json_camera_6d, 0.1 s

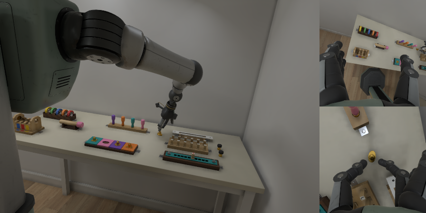R 13 129 1131, -32 82 48, 50 -28 82, 25, tips 0 -22 145, 23 102 129, 0 20 146, -23 99 133. L -734 -262 874, 17 56 81, 98 -13 -11, 126, tips 0 76 145, 23 -74 147, 0 -74 147, -23 -74 147. Base. Camera 520, 9 -95 -30
{"right": {"position": [0.013, 0.129, 1.131], "rotation": [-0.804, -0.502, 0.318, 0.500, -0.282, 0.819], "gripper": 0.025, "thumb": [0.000, -0.022, 0.145], "index": [0.023, 0.102, 0.129], "middle": [0.000, 0.020, 0.146], "ring": [-0.023, 0.099, 0.133]}, "left": {"position": [-0.734, -0.262, 0.874], "rotation": [-0.044, -0.814, 0.579, 0.984, -0.134, -0.113], "gripper": 0.126, "thumb": [0.000, 0.076, 0.145], "index": [0.023, -0.074, 0.147], "middle": [0.000, -0.074, 0.147], "ring": [-0.023, -0.074, 0.147]}, "base": [0.000, 0.000, 0.000]}

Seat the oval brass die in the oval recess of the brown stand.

{"right": {"position": [0.008, 0.137, 1.135], "rotation": [-0.804, -0.502, 0.318, 0.500, -0.282, 0.819], "gripper": 0.016, "thumb": [0.000, -0.017, 0.144], "index": [0.023, 0.099, 0.132], "middle": [0.000, 0.013, 0.144], "ring": [-0.023, 0.101, 0.131]}, "left": {"position": [-0.734, -0.262, 0.874], "rotation": [-0.044, -0.815, 0.578, 0.984, -0.134, -0.113], "gripper": 0.126, "thumb": [0.000, 0.076, 0.145], "index": [0.023, -0.074, 0.147], "middle": [0.000, -0.074, 0.147], "ring": [-0.023, -0.074, 0.147]}, "base": [0.000, 0.000, 0.000]}
